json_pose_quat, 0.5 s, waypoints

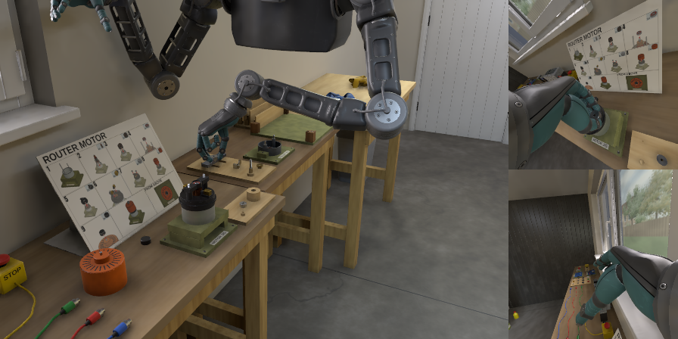R 475 -318 1425, 56 55 -62, 83 -40 39, 96, tips 15 -12 123, 21 106 124, 4 106 125, -13 107 122. L 304 -81 1057, 0 0 -100, -68 73 0, 13, tips 15 -31 125, 24 -59 125, 6 -58 125, -10 -42 56. Base. Camera 1327 596 1548, -81 -43 -40, -47 88 -1
{"right": {"position": [0.475, -0.318, 1.425], "rotation": [0.055, -0.715, -0.545, -0.434], "gripper": 0.096, "thumb": [0.015, -0.012, 0.123], "index": [0.021, 0.106, 0.124], "middle": [0.004, 0.106, 0.125], "ring": [-0.013, 0.107, 0.122]}, "left": {"position": [0.304, -0.081, 1.057], "rotation": [0.002, 0.364, -0.931, 0.000], "gripper": 0.013, "thumb": [0.015, -0.031, 0.125], "index": [0.024, -0.059, 0.125], "middle": [0.006, -0.058, 0.125], "ring": [-0.010, -0.042, 0.056]}, "base": [0.000, 0.000, 0.000]}

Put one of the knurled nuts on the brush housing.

{"right": {"rotation": [0.055, -0.717, -0.545, -0.432]}, "left": {"position": [0.338, -0.082, 1.053], "rotation": [0.001, 0.537, -0.844, 0.002], "gripper": 0.000, "thumb": [0.017, -0.046, 0.121], "index": [0.022, -0.051, 0.122], "middle": [0.005, -0.051, 0.122]}}
